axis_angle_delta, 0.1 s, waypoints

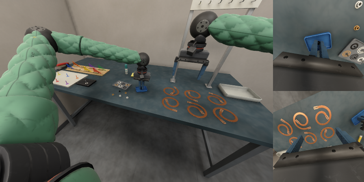R 641 -26 199, 0 0 -100, 0 100 0, 110. L 680 233 24, 0 0 -100, -12 99 0, 9. Camera 142 37 417, 73 32 -60, 40 -92 0

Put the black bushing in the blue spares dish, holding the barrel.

right position: 0.0 0.0 0.0; rotation: 0.73 -0.66 0.17 0.1
left position: 0.0 0.0 -0.4; rotation: -0.85 -0.45 -0.28 0.2; gripper: 0.7
